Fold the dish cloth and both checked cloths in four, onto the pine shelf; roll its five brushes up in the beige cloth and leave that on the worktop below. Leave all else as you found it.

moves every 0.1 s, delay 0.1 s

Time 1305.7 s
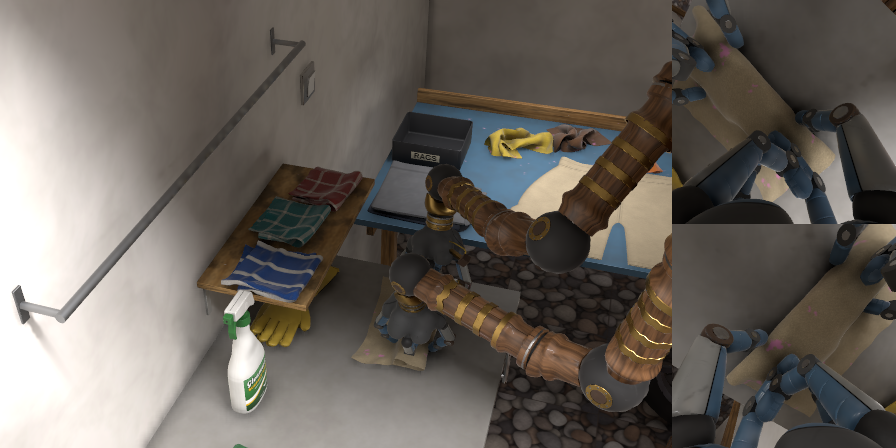C536 R552821615491597477405499532088t500455679i475500613m500562680r514500653e597724539 L541821579510594532595501468065t500536678i475500613m501451680r516500649e612752487

Lt500498500
hold
hold
hold
hold
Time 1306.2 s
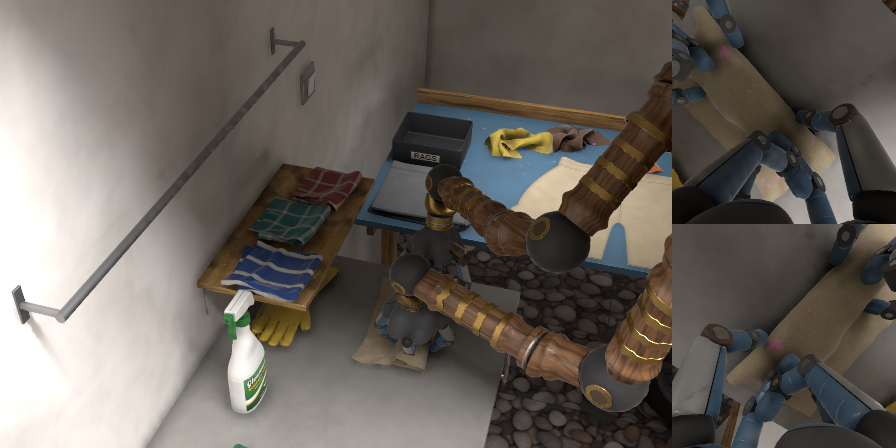C536 R552821615491597477405499532088t500455679i475500613m500562680r514500653e597724539 L541821579510594532595501468065t500536678i475500613m501451680r516500649e612752486

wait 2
Rt500502501m500501499
Rm500498501
Rt500503501
Rt500502501
Rt500503501
Rt500504500
Rt500506499
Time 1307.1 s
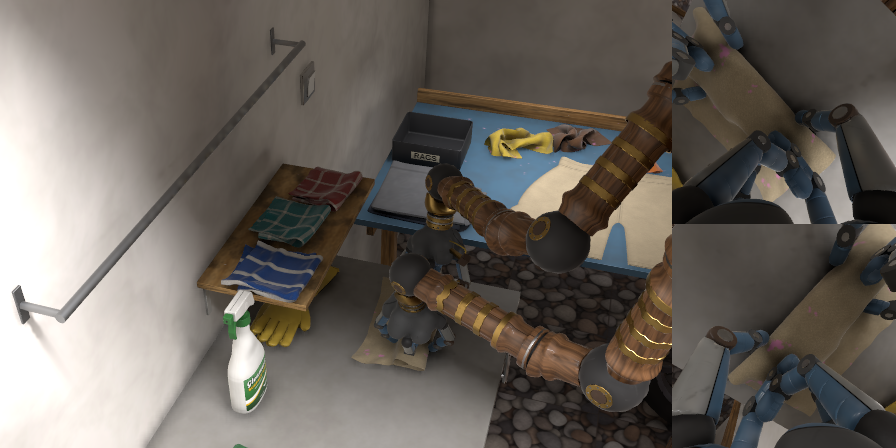C536 R552821615492597476405500532085t500458681i475500613m500562681r514500653e597724540 L541821579510594532595501468065t500536679i475500613m501451681r516500649e612752487

Rt500508497
Rt500508497
Rt500508497
Rt500508497
